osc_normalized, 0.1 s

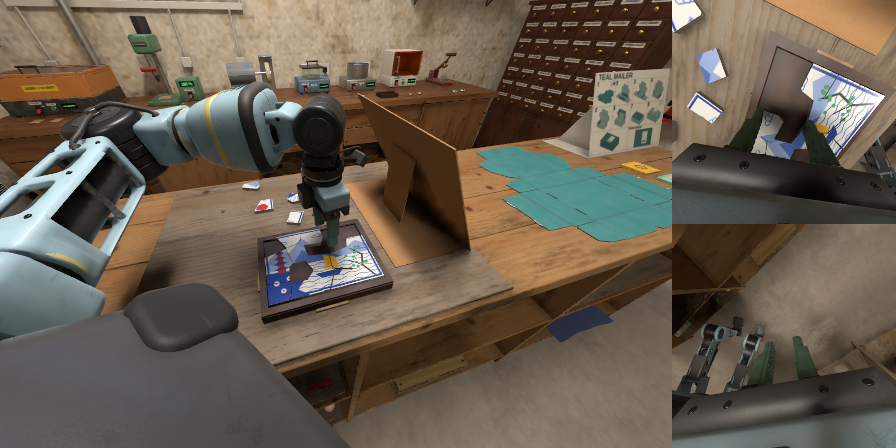R 415 -229 104, 0 0 -100, 50 -87 0, 25. L 470 279 73, 1 1 -100, -45 -89 -1, 57. Base. Head 38 41. Camera 213 52 389, 59 46 -66, 61 -79 0

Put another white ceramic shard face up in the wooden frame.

[0.000, 0.000, 0.000, 0.000, 0.000, 0.000, 0.54, 0.124, 0.094, 0.006, -0.005, 0.003, 0.059, -0.03, 0.000, 0.000, 0.000, 0.000, 0.000]
